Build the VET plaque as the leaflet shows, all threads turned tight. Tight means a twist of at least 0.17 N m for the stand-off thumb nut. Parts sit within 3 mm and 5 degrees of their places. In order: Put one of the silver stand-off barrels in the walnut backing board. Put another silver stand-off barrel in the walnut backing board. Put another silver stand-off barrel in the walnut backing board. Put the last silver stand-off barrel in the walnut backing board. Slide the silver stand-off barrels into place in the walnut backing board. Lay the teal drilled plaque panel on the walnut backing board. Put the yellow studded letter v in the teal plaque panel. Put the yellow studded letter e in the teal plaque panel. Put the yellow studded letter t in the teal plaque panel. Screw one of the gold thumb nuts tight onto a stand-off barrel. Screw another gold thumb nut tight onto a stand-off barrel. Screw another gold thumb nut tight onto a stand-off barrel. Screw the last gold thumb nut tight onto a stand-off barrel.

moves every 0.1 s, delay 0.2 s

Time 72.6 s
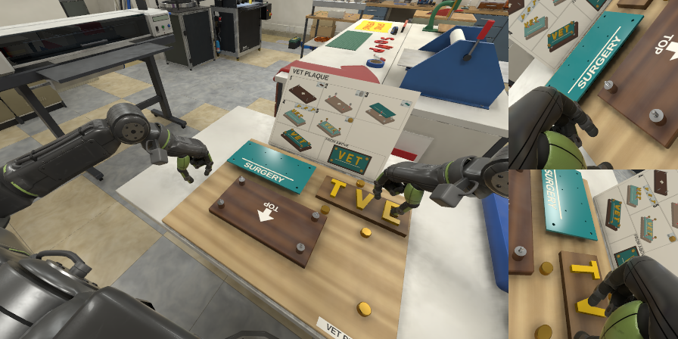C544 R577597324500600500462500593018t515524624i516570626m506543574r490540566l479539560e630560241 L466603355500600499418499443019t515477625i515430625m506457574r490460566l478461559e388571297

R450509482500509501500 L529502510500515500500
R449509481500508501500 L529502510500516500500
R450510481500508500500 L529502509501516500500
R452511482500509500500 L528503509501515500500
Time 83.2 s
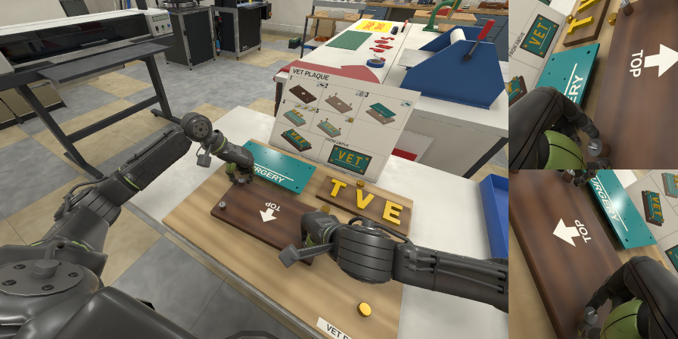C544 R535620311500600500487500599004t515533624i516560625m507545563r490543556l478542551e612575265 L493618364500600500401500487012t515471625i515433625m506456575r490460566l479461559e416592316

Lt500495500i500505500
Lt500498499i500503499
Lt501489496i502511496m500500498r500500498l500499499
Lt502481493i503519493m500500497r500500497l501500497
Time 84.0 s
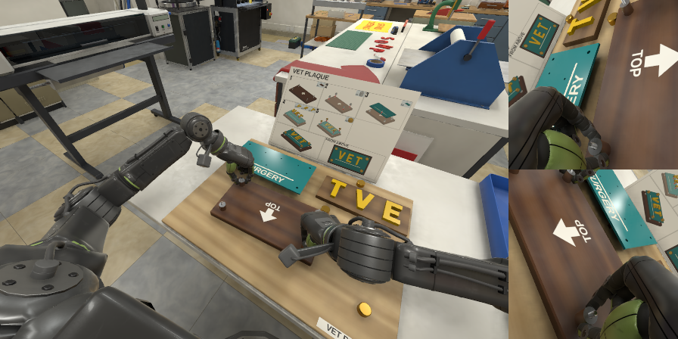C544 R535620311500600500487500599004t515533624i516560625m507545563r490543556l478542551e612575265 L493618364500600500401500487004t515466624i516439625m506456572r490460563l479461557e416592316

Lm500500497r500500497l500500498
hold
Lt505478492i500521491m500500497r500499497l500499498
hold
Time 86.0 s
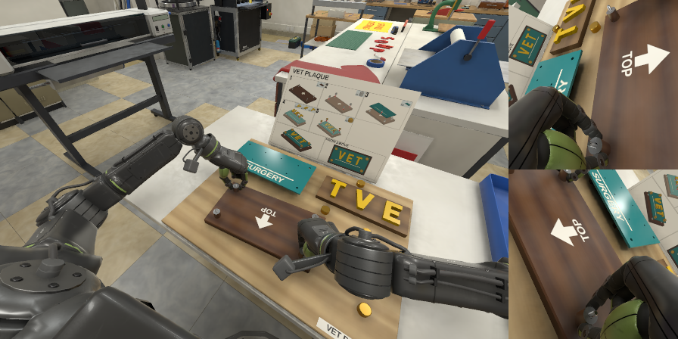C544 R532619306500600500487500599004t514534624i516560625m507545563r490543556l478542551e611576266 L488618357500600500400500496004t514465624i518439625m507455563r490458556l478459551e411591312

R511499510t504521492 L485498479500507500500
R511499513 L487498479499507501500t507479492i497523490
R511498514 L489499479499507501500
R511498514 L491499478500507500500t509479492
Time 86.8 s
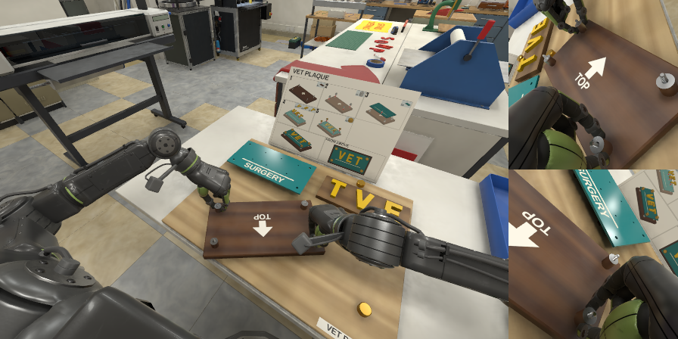C544 R541619316500600500487500599004t515533624i516560625m507545563r490543556l478542551e615574262 L478618338500600501402500517004t516466624i522440626m507455563r489457556l478458551e396583302

R506499511 L499499471500507500500
R504499513 L500499472499507500500t507478491
R502499514 L500499474499507500500
R501499515 L501499477500507500500
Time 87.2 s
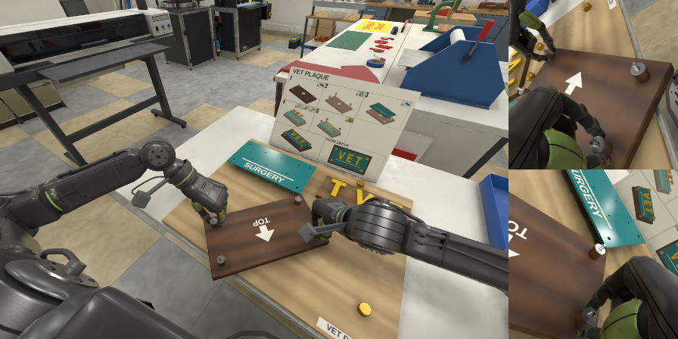C544 R543619321500600500487500599004t516533624i516560625m507545563r490543556l478542551e616572262 L477618326500600501404500528004t518466624i522440626m507455563r489457556l478458551e391579299

R499499518 L502499478500507500500
R498499519 L504499479500507500500
R497498518 L505498480500507501500
R496498518 L506498480500508501500
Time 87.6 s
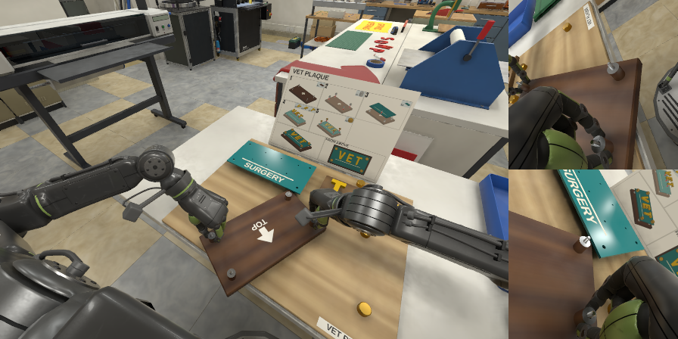C544 R543620328500600500487500599005t516533624i516559625m507545563r490543556l478542551e614572265 L477618317501600501408500538004t520466624i522439626m507455563r489457556l478458551e389576297

R494499519t501521492 L507499480499508500500
R493498517 L508499482500507500500
R494498514 L508499485500505500500
R496499510 L506499488500504500500
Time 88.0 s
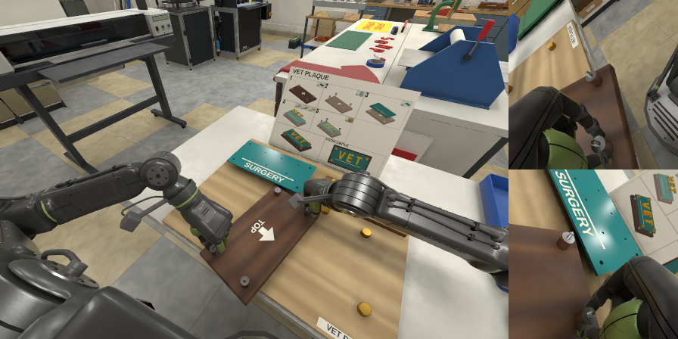C544 R540620337500600500487500599005t516532624i516559624m507545563r490543556l478542551e609572270 L480618309500600500413500549004t520466624i521439626m507455563r489457556l478458551e391579298

R497498506 L504499491500503500500
R499498503 L503499494
L502499496499501501500
hold
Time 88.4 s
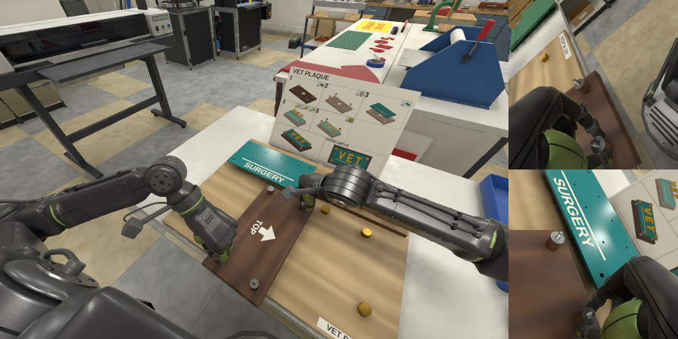C544 R538619341500600500487500599005t516532624i516559624m507545563r490543556l478542551e606572273 L482618305501600501416500554004t520466624i521439626m507455563r489457556l478458551e394583299

L500499499500500500500
L500499499
hold
R500499499
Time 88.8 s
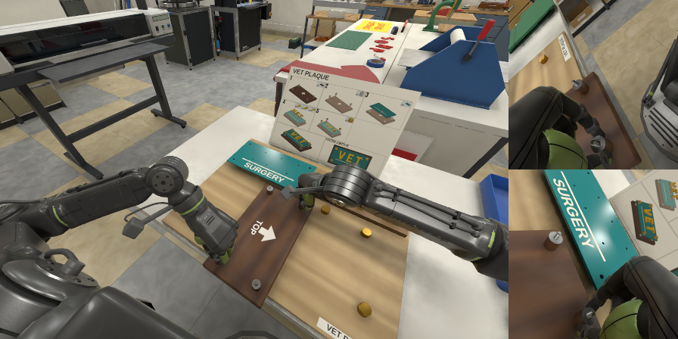C544 R538619341500600500487500599005t516532624i516559624m507545563r490543556l478542551e606572273 L483618304501600500416500554004t520466624i521439626m507455563r489457556l478458551e394584299

hold
hold
L500499499
Rt500517494i502486495 Lt504483494i498519492
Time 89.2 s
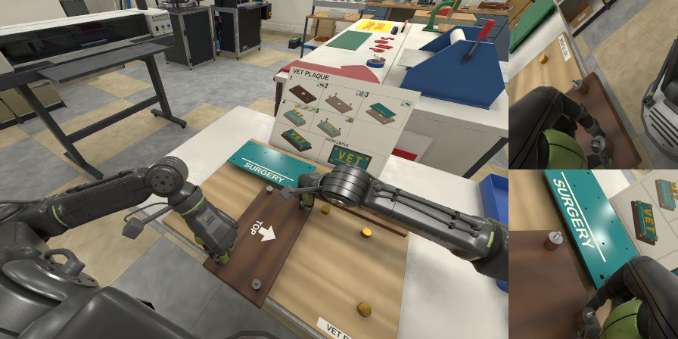C544 R538620341500600500487500599005t516532624i516559624m507545563r490543556l478542551e605572274 L483618304501600500416500554004t520466624i521439626m507455563r489457556l478458551e394584299

R502499499t500506499i501495499 Lt502494498i499506498
Rt500499500i500501500 Lt500501500i501499500
R502498499t500497500i500503500 Lt499503500i502497500
R502499499t500495500i500505500 Lt500505500i502496500
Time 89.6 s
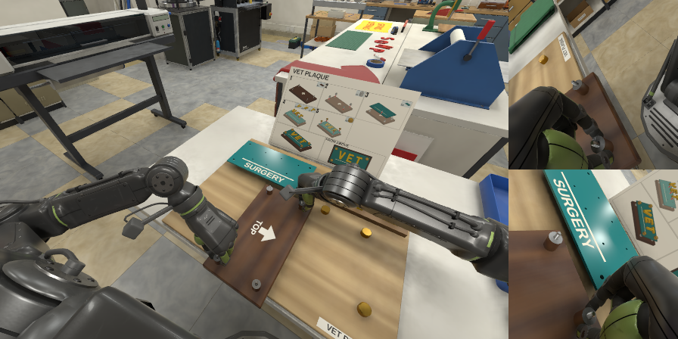C544 R538619341500600500487500599006t516531624i516560625m507545563r490543556l478542551e605572274 L483618304501600500416500554005t521466624i520438626m507455563r489457556l478458551e394584299

Rt500492500i500509500m500499505r500498504l500498504 Lt497511500i499491500m500501505r500501502l501502502
Rt499494500i499507500m500499504r500499503l500499503 Lt496508500i496493500m500502507r500502506l500501503
Rm500498508r500498507l501498506 Lt496505500i495496500m500501508r500501504l500501504
Ri500502501m500500506r500499504l501500503 Li496500500m500500506l500501503
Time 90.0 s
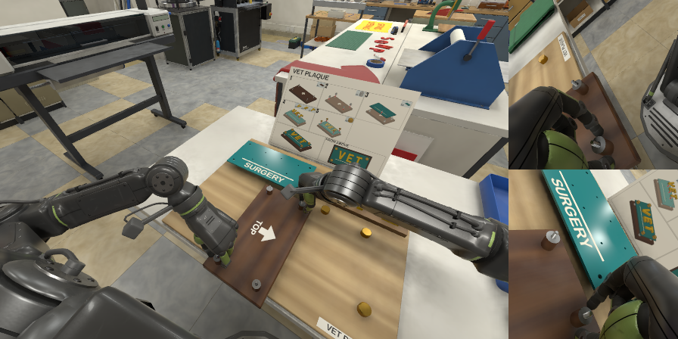C544 R538619341500600500487500599016t516525624i516567625m507544565r490542558l478541553e606572274 L482618304500600500416500554016t519474625i521431626m507456565r490458557l478459552e394584299

Ri500501501m500500503r500500504l500500503 Li497501500m500500504r500500502l501502504
Rm500500502r500500502l500500502 L500498499t499500500m500500503
R500498498m500500502r500500502 Lr500500502l501501503
R500496498r500500502 L501497499r500500502
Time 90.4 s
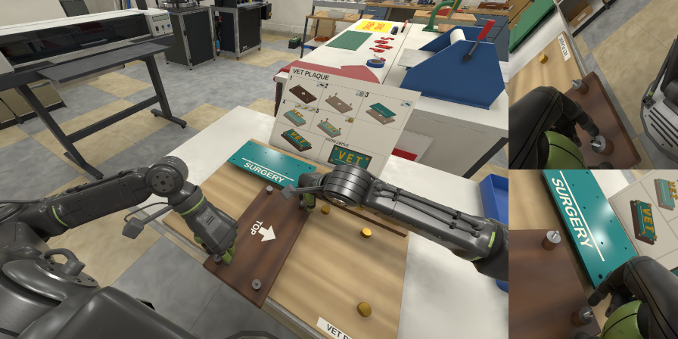C544 R538619341500600500487500599019t515523624i515571626m507543571r490541563l478540557e606572274 L482618305500600500416500554019t516477624i516430626m507457573r490459562l478461557e394584299

R500487499m500501502r500500502l501500501 L501488498r500500502
R500477498500499500500r500499501 L502478500r500500502l500499501
R495470489500497500500r500499501 L507473509500496500500
R488470480500493500500 L513475519500492500500r500501501
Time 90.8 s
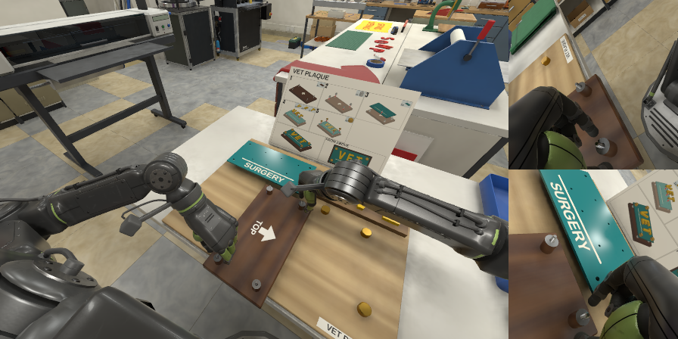C544 R538616341500600500487500599019t515523624i515570626m507544574r490541566l479540559e606571274 L483614304500600500416500554019t515477624i515430626m507457574r490459564l479462559e394583300

R483481472500488500500 L518485527500488501500
R481493467500484500500e506495496 L520494531500485501500
R480499466500483500500 L521498531500483500500
R478499465500482500500 L521499531501482500500
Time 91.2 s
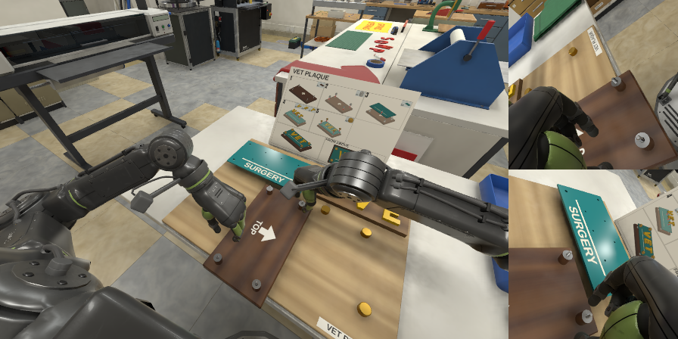C544 R532606332500600500474500596019t515523624i515570626m507544574r490540566l479540559e607566274 L489606314500600500409500542019t515477624i515430626m507457574r490460566l478461560e401585307

R478500465499482500500 L521499532501482500500
R478500465499482500500 L521499532501483500500
R478499465500483500500 L520499532501483500500
R479499465500483500500 L520499532501483500500
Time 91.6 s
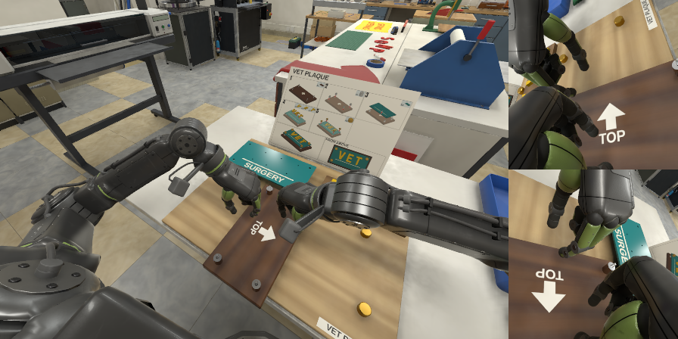C544 R522606317500600500449500586019t515523624i515570626m507544574r490540566l479540559e608566273 L497606329499600500401500516019t515477624i515430626m507457574r490460566l478461560e410589313

R479500466500482500500 L521499531501483500500
R479500466499482500500e494499506 L521499531501483500500
R479500465499483500500e493499507 L521500531501483500500
R479502467500484500500e490502508 L520501530501483500500
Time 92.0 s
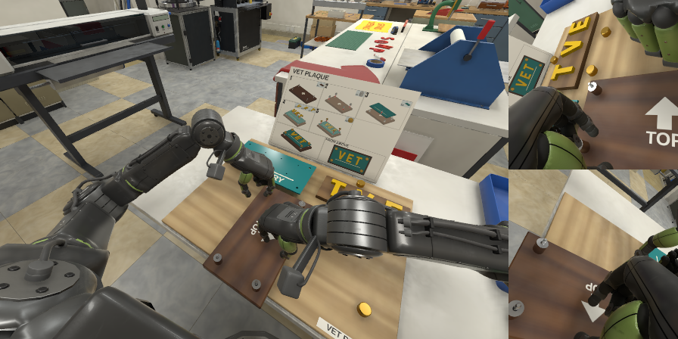C544 R513606302500600500428500569019t515523624i515570626m507544574r490540566l479540559e606567274 L506606343499600500400499490019t515477624i515430626m507457574r490460566l478461560e419591319

R485509476500490500500e492507505 L514505522501489500500
R493513487 L508509513501496500500
R497508494 L504506505
R499502497500500501500 L502501500
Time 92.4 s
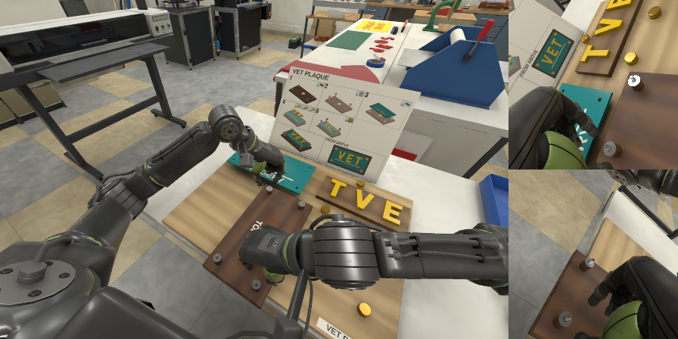C544 R505609291501600500416500554019t515523624i515570626m507544574r490540566l479540559e602568277 L513609355499600499404499471019t515477624i515430626m507457574r490460566l478461560e428592323

hold
hold
R500504498 L501504497500500499500
R499509498 L502508496
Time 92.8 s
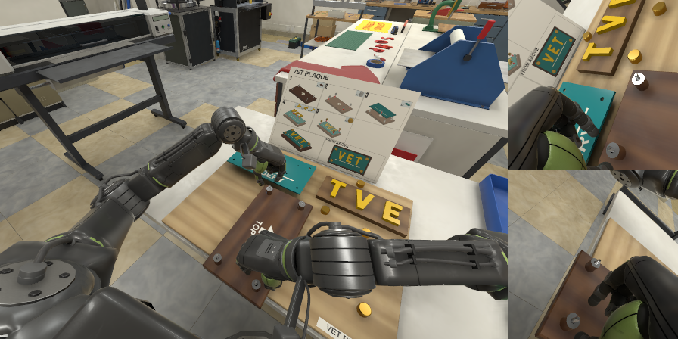C544 R505611290500600500416500554019t515523624i515570626m507544574r490540566l479540559e602570277 L514610356499600500404499470019t515477624i515430626m507457574r490460566l478461560e430593323

R499512497 L502510496
R500511497 L501510497
R501511498 L501511498
R501511499 L501510499
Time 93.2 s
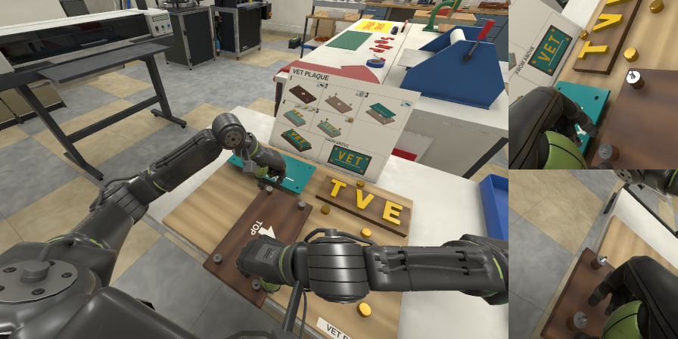C544 R504615289500600500416500554019t515523624i515570626m507544574r490540566l479540559e601573276 L515614355500600500404500470019t515477624i515430626m507457574r490460566l478461560e429594321

R500508499 L501508499
R500505499 L500505498
L500502498
R501500499
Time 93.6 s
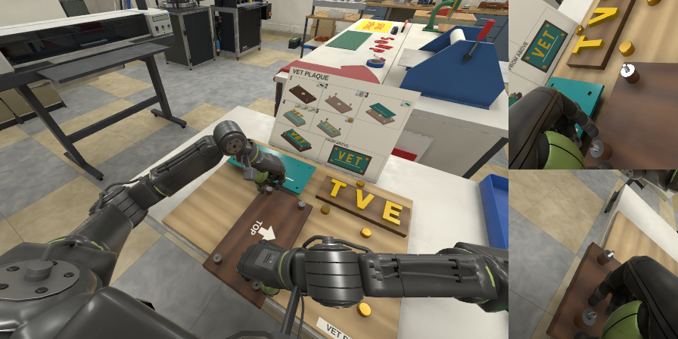C544 R504619289500600500416500554019t515523624i515570626m507544574r490540566l479540559e601576275 L515618355500600500404500470019t515477624i515430626m507457574r490460566l478461560e428596320

hold
hold
Rt500505500i500494500 Lt500495500i500507500
hold
Ri500493499 Lt500495500i500507499
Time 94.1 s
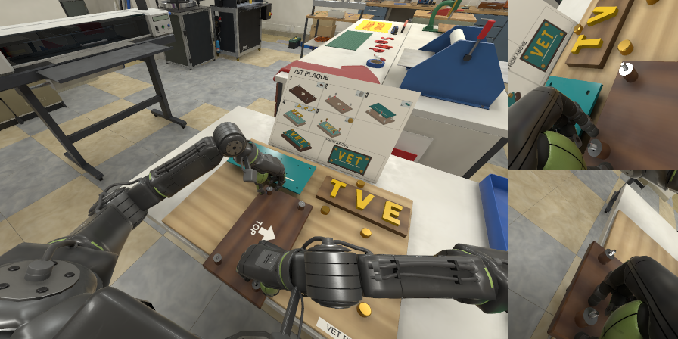C544 R504620289500600500416500554019t515523624i515570626m507544574r490540566l479540559e601577275 L515619355500600500404500470019t515477624i515430626m507457574r490460566l478461560e428596319

Rt500504500i500493499 Lt500495500i501508500
Rt500504500i500494500 Lt500496500
Rt500504500i500498500 L500499499t500496500i500501500
Rt500504500i500501500 Lt500496499i501507498
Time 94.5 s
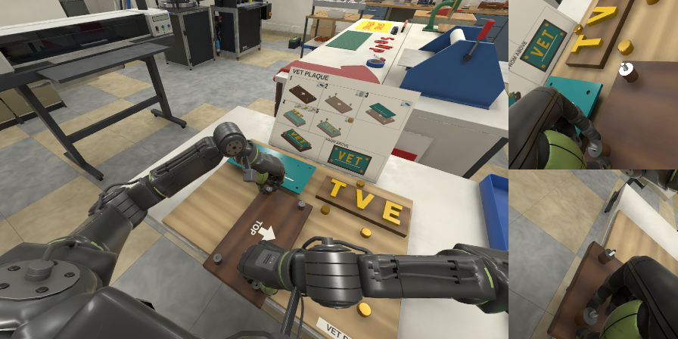C544 R504620289500600500416500554009t515529624i515562625m507544574r490540566l479540559e601577275 L515618355500600500404500470008t515470625i516439626m507457574r490460566l478461560e428596319

Rt501500500i500497499 Lt501488496i502515494m500500498r500499498l501500498
Rt501507498i502489497m500500499r500500499 Lt502480493i504523491m500500497r500500497
Rt501511496i503484495m500500497r500500497l500500497 Lt502478492i505525490m500500497l501500497
Rt500509497i502488496 Li504524490m500500497r500500497
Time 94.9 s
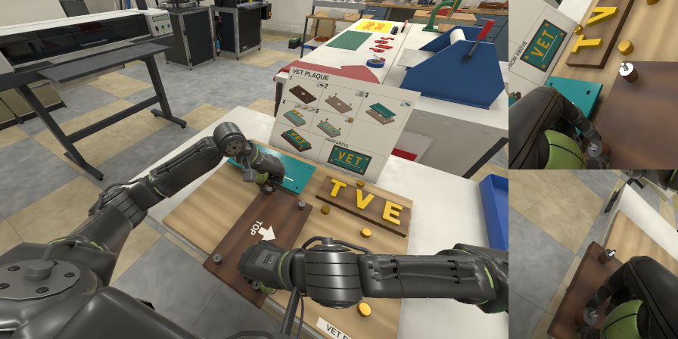C544 R504620289500600500416500554007t515531624i515562626m507544574r490540566l479540559e601577275 L515619355500600500404500470006t515469624i516440626m507456573r490460565l479461559e428596319

Rt501510497i502487496m500500497r500500497 Lm500500497r500500497l501500498
Rt501512496i502485495m500500497r500500497l501501498 Lm500500497l501500498
R500499498t502514496i503483494m500500497l501501498 Lm500500497r500500497l500500498
Rt502516495i503481493m500500497r500500497l501501498
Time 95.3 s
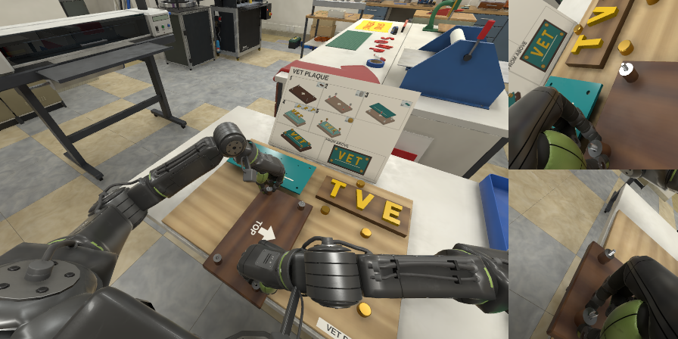C544 R504620289500600500416500554005t515532624i516560625m507544571r490540563l479540556e601577275 L515619355500600500404500470005t515468624i516441626m507456569r490460561l479461556e428596319

Rt502518494i504479492m500500497r500500497l500500498 Lm500500497r500499497l500500498
Rt502521493i504477491m500500497l500500498
Rm500500497r500501497l500500498 Lm500500497r500499498l500499498
Rm500500497
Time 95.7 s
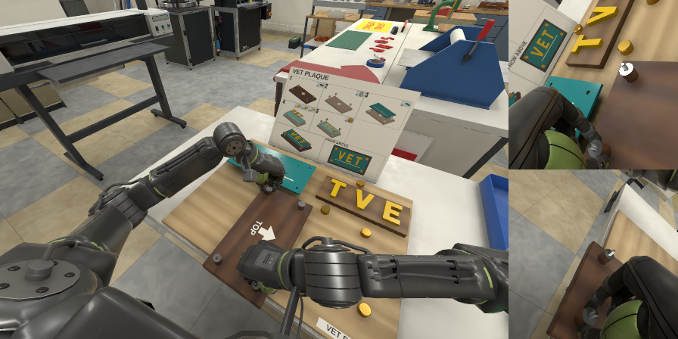C544 R504620289500600500416500554005t515533624i518559626m507544567r490540559l479541553e601577275 L515619355500600500404500470005t515468624i516441626m507456566r490460558l479460553e428596319

Rt502514496i503484494m500500497l500501499
Rt502508498i502490497m500501498r499501499l500501499 Lt503479492m500499499r500499499l500499499
hold
Rt502510497i502488496r500501499
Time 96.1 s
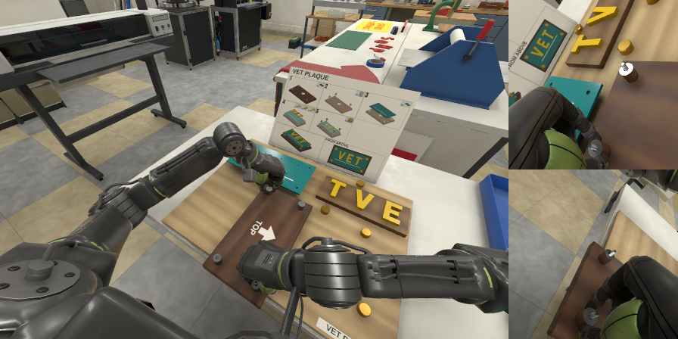C544 R504620289500600500416500554005t515532624i516560626m507544563r490541557l479541552e601577275 L515619355500600500404500470005t515468624i516441626m507456564r490459557l478460552e428596319

Rt502513495i502485494r500502499 Lr500498499
R502499498t501511496i501487495 L499498499
R503499498t501513496i502485495 L497498499
R505499498t501510497i502487496 L495498500
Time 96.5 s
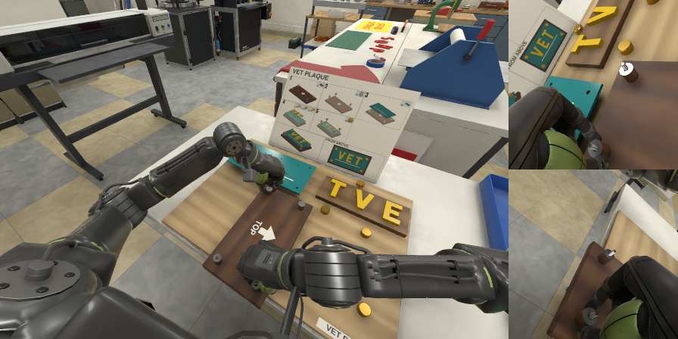C544 R504620289500600500416500554005t516532624i516560626m507545563r490543556l478542551e601577275 L515619355500600500404500470005t515468624i516441626m507455563r490457556l478459551e428596319

R508499498500501500500t501508498i502489497 L493498500
R511499498t500509498i502487496 L490498500
R512499498500501500500t500511497i502485495 L489498499
R515499499500502500500t500514496i503483494 L486498499
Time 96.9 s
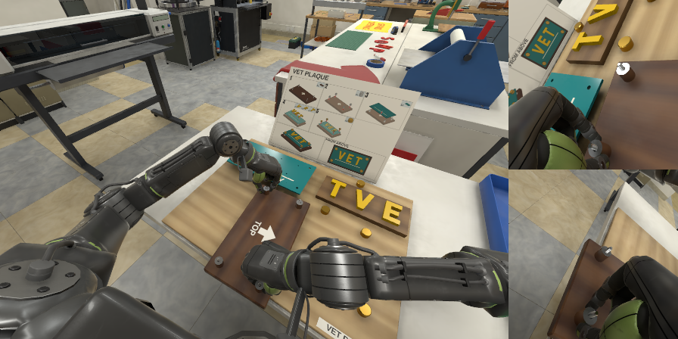C544 R507620289500600500417500555006t516532624i516560626m507545563r490543556l478542551e603577274 L512618355500600500405500470005t515468624i516441626m507455563r490457555l478459551e426596319

R517499500t500516495i503481493 L484499499
R519499501500501500500t501518493i504479491 L482499497
R521499502500502499500t500515495i503481493 L480499496
R521498504t501518494i504479492 L479499495500500500500
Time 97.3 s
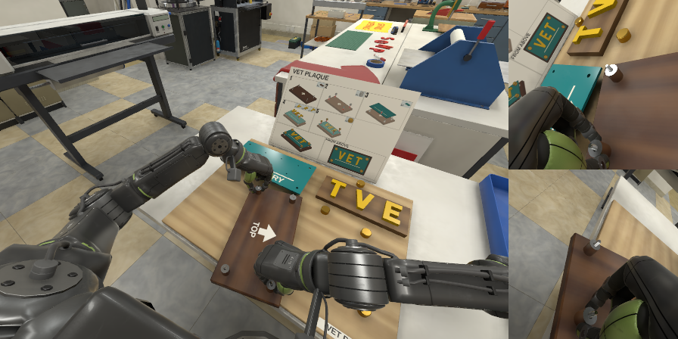C544 R513620289500600500418500557005t516533624i515560626m507545563r490543556l478542551e609576269 L506618355500600500404500470005t515468624i516441626m507455563r490457555l478459551e421595317

R521498506500502500500t499511497i502486495 L480499494
R521499508500502500500t499508498i502488496 L481499493
R521499510500502500500t499511497i501485495 L482499492
R521499513500502500500t500509497i502488496 L483499492
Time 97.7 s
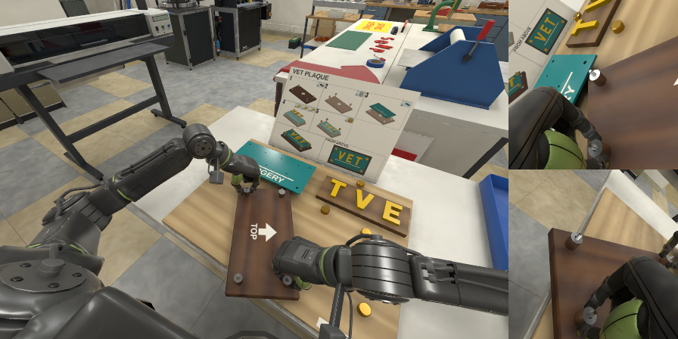C544 R522620292500600500419500559005t516533624i516560626m507545563r490543556l478542551e616573262 L497618354501600500404501470005t515468624i516441626m507455563r490457555l478459551e412592313

R522499516500502500500t500512496i502485495e512489488 L485499493
R522499519501502500500t500514496i503483494 L487499493
R521499520501502500500t500516495i503481493 L488499492
R520499521500502500500t500518493i504479491 L489499491
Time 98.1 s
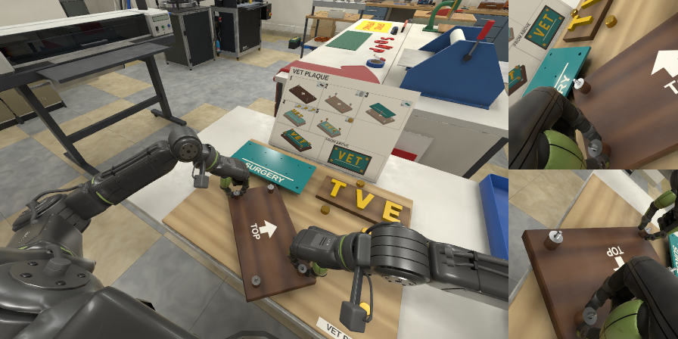C544 R531620298500600500421500561005t516533624i515560626m507545563r490543556l478542551e621570257 L490618351500600500404500470005t515468624i516441626m507455563r490457555l478459551e405589309

R519499522500502499500t500520493i504477490 L490499490
R517498524500502499500 L491499489
R515498524500502500500t501519493 L491499487
R513499524500502500500t504519493i496477490 L491499486
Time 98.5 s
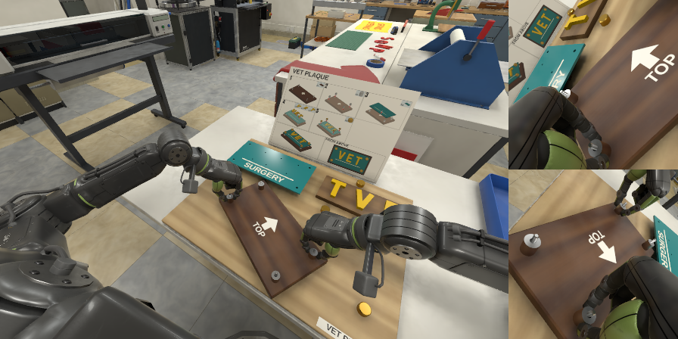C544 R539620308500600500423500564004t515533624i522559626m507545563r490543556l478542551e623567254 L485618347500600500404500470005t515468624i516441626m507455563r490457555l478459551e399585305

R511499524501502500500t508518493i494478489 L492499485
R508498526501502500500 L493499486
R505498526500502500500t506518493i504482492 L494499487
R504499522500502500500t501514495e493496512 Lt505479493l500499500
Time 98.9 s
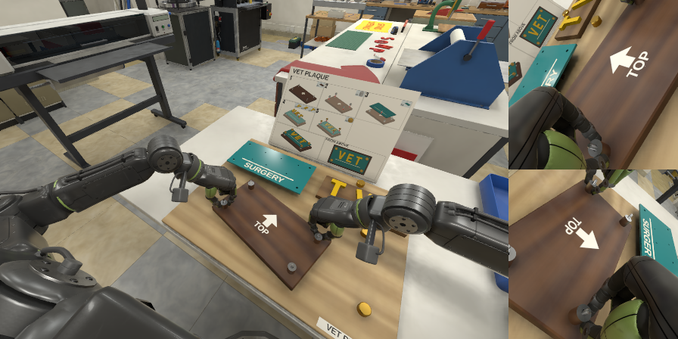C544 R545620319500600500425500566000t516540622i517550622m507545563r490543556l478542551e622566256 L482618342500600500404500470005t515468624i516441626m507455563r490457555l478459551e393580301

R503499515t499497503i499506504m499498512r500497510l501497509 L499499497
R502499507t499498502i499504503
R501499501t500500502i500502502 L501499499
Rt500504500i500497500l500500502
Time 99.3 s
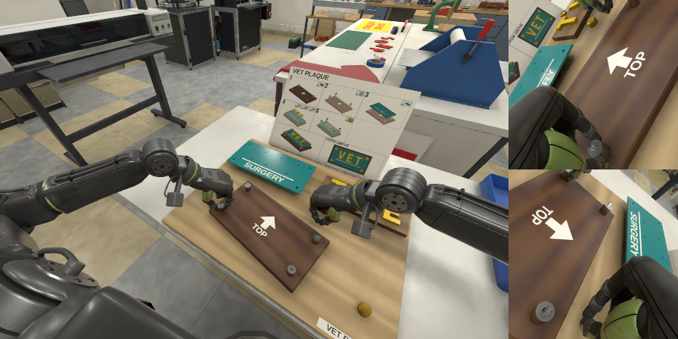C544 R546619328500600500426500568000t515539623i517552624m506543569r490541561l479539555e620565260 L480618339500600500404500470005t515468624i516441626m507455563r490456555l478458551e391577299

Rt500500501i500499500r500500501
R501492499t500484500i498516500
R500482499i498518500
R499478495500503500500i499515500
